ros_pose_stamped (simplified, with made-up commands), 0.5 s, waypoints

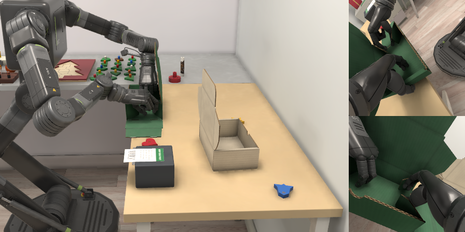R 413 -96 830, 39 29 -87, 91 -1 41, 21, tips 15 29 124, 24 64 126, 6 65 125, -10 40 66, -22 39 60. L 395 72 823, 1 18 -98, 5 98 18, 56, tips 15 -12 124, 24 -85 125, 7 -81 125, -10 -40 62, -21 -39 56. Base. Camera 429 -1575 1455, 5 91 -40, 100 -5 1
right_pose: {position: {x: 0.4126, y: -0.0956, z: 0.8300}, orientation: {x: 0.668, y: 0.700, z: 0.247, w: 0.045}}
right_gripper: {position: 0.0208}
right_thumb: {thumb_x: 0.0145, thumb_y: 0.0286, thumb_z: 0.1242}
right_index: {index_x: 0.0235, index_y: 0.0639, index_z: 0.1256}
right_middle: {middle_x: 0.0062, middle_y: 0.0649, middle_z: 0.1254}
right_ring: {ring_x: -0.0099, ring_y: 0.0402, ring_z: 0.0659}
right_little: {little_x: -0.0215, little_y: 0.0390, little_z: 0.0595}
left_pose: {position: {x: 0.3946, y: 0.0717, z: 0.8235}, orientation: {x: 0.025, y: 0.996, z: 0.091, w: 0.003}}
left_gripper: {position: 0.0560}
left_thumb: {thumb_x: 0.0151, thumb_y: -0.0119, thumb_z: 0.1243}
left_index: {index_x: 0.0237, index_y: -0.0851, index_z: 0.1247}
left_middle: {middle_x: 0.0066, middle_y: -0.0807, middle_z: 0.1247}
left_ring: {ring_x: -0.0099, ring_y: -0.0401, ring_z: 0.0622}
left_little: {little_x: -0.0207, little_y: -0.0392, little_z: 0.0559}
base: {forward: 0.0000, left: 0.0000, turn_left: 0.000}

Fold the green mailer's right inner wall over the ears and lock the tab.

right_pose: {position: {x: 0.4074, y: -0.1161, z: 0.8650}, orientation: {x: 0.680, y: 0.701, z: 0.213, w: 0.009}}
right_gripper: {position: 0.0216}
right_thumb: {thumb_x: 0.0157, thumb_y: 0.0296, thumb_z: 0.1244}
right_index: {index_x: 0.0233, index_y: 0.0638, index_z: 0.1250}
right_middle: {middle_x: 0.0063, middle_y: 0.0642, middle_z: 0.1245}
right_little: {little_x: -0.0211, little_y: 0.0383, little_z: 0.0595}
left_pose: {position: {x: 0.3934, y: 0.0746, z: 0.8162}, orientation: {x: 0.026, y: 0.994, z: 0.107, w: 0.002}}
left_gripper: {position: 0.0617}
left_thumb: {thumb_x: 0.0150, thumb_y: -0.0068, thumb_z: 0.1246}
left_index: {index_x: 0.0238, index_y: -0.0831, index_z: 0.1258}
left_middle: {middle_x: 0.0066, middle_y: -0.0848, middle_z: 0.1251}
left_ring: {ring_x: -0.0097, ring_y: -0.0408, ring_z: 0.0621}
left_little: {little_x: -0.0207, little_y: -0.0398, little_z: 0.0554}
base: {forward: -0.0002, left: -0.0003, turn_left: 0.000}
